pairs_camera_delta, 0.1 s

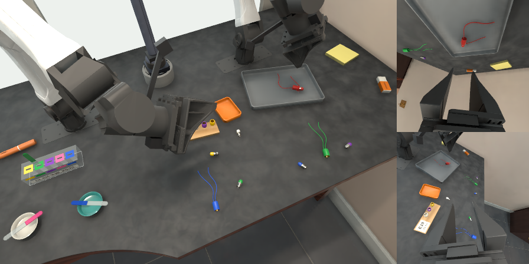R 15 -57 496, 84 5 54, 52 22 -83, 41. L 280 -203 683, 64 57 52, 34 -81 47, 40. Camera 574, -6 -57 -82

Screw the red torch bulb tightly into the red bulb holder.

done
